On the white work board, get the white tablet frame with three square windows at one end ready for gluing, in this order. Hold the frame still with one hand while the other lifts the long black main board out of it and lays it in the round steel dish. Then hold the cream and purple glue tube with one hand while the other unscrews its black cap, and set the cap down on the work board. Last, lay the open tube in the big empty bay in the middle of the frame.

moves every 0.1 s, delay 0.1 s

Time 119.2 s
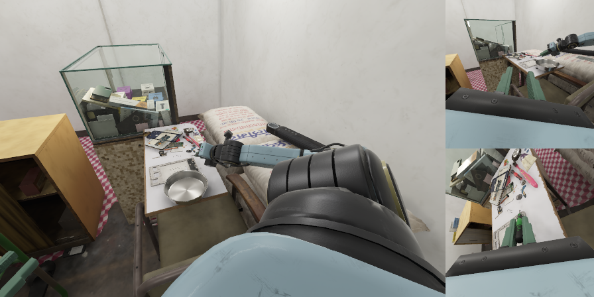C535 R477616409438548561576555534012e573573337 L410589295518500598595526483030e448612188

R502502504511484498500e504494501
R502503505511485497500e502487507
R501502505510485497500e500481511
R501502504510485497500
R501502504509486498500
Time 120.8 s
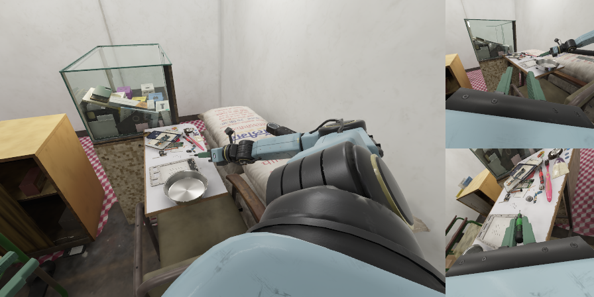C535 R477619412420539545558536573012e571560345 L410589295518500598595526483030e448612188

R500503497e500501500
R500503498e499500501
Re499500501
hold
R500500500
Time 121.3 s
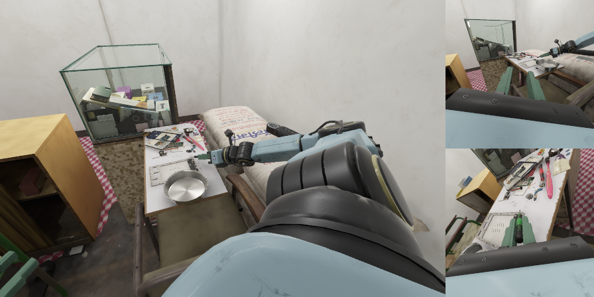C535 R477620411420539545558536573012e571560345 L410588295518500598595526483030e448612188

hold
hold
hold
hold
R500501500
hold
R500500500
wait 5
R500499499
hold
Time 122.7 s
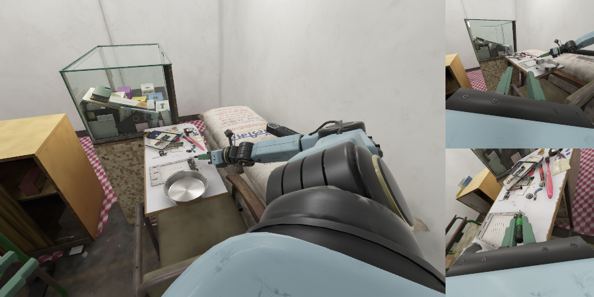C535 R477620411420539545558536573012e571560345 L410589295518500598595526483030e448612188

R501500499
R501500498
hold
R500500499
hold
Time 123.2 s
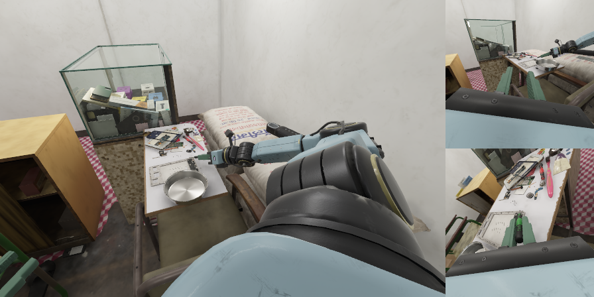C535 R478619410420539545558536573012e572561344 L410589295518500598595526483030e448612188

hold
hold
hold
Re500497501
Re499494503
Re498492504
